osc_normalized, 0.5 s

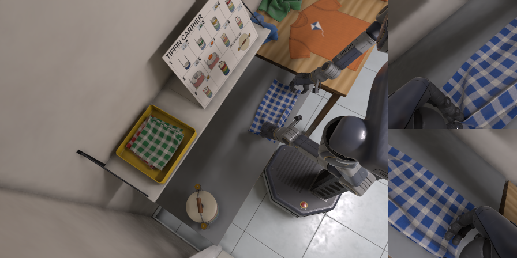R 298 -212 43, -12 7 -99, 98 14 -11, 26, tips 15 26 124, 24 67 125, 6 67 125, -10 40 66, -22 39 59. L 308 72 49, -6 -8 -99, -99 11 5, 0, tips 15 -37 125, 25 -48 125, 8 -49 126, -10 -43 56, -22 -42 51. Base. Camera 205 588 1484, 29 -21 -93, -82 -56 -13

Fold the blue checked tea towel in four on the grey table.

[0.000, 0.000, 0.000, 0.000, 0.000, 0.000, 0.46, 0.000, 0.000, 0.000, 0.000, 0.000, 0.000, 0.000, 0.000, 0.000, 0.000, 0.000, 0.000, 0.000, 0.000, 0.000, 0.018, 0.007, -0.050, 0.002, 0.022, 0.000, 1.00, 0.000, 0.000, 0.000, 0.000, 0.000, 0.000, 0.000, 0.000, 0.000, 0.000, 0.000, 0.000, 0.000, 0.000, 0.000, 0.000, 0.000, 0.000]
